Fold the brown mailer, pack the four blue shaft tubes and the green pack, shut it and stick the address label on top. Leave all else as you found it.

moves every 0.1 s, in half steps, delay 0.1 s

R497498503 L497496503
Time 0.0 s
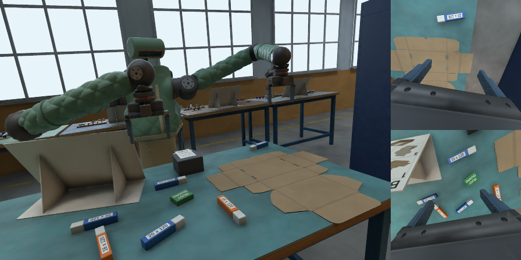C513 R456541418500600500598500519110e336520439 L600532505500600500598500519110e603456631

R497494503 L497492503
R498484501e509490498 L497484503e510500487
R498470501e509476498 L497472503e510486487
R497458503e509464498 L497458503e510474487
R497452503e509460498 L497448503e510472487
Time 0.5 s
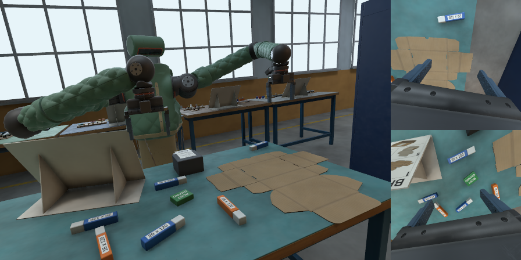C513 R456537418500600500598500519110e336517439 L600529505500600500598500519110e603453631

R497444503e510454497 L498442501e510468487
R498444501e512454498 L498444501e510466487
R498448501e510456497 L497448503e509468485
R498454501e509460498 L497454503e510472487
R497456503e509460498 L497456503e510472487
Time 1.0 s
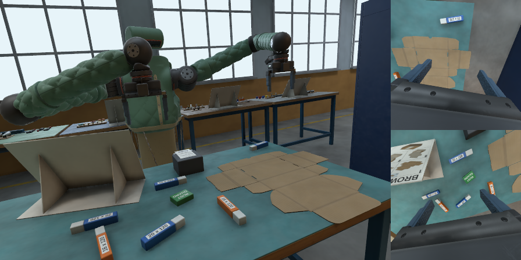C513 R456524418500600500598500519110e336505439 L600515505500600500598500519110e603441631

R497456503e509462498 L497454503e510472487
R497458503e509464498 L497456503e509472485
R497462503e510466500 L497460503e510476484
R496458501e510464500 L497458503e511474485
R498454501e510460500 L498454501e511470485
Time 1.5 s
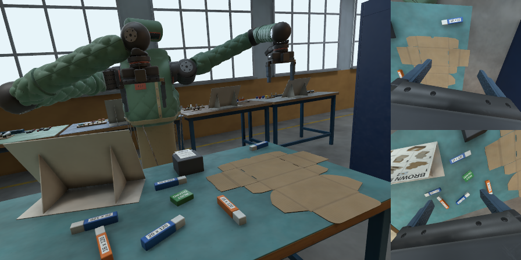C513 R456514418500600500598500519110e336494439 L600505505500600500598500519110e603430631

R498452501e512456498 L497450503e510468484
R497454503e509458498 L497454503e510470484
R497458503e509462498 L497456503e510472484
R497466503e510468500 L497466503e512476483
R497480503e510482500 L497480503e513490484
